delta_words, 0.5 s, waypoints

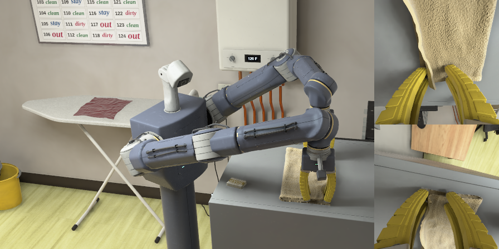R 311 929 1328, 0 100 0, -97 0 23, 38. L 370 929 1585, 0 100 0, -97 0 23, 38. Camera 946, -4 44 90, 100 8 0

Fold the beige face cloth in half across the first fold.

R right 35 up 10 near 10 tipnear 3 tipright 4 close 1 L right 30 up 10 near 10 cw 1 close 3
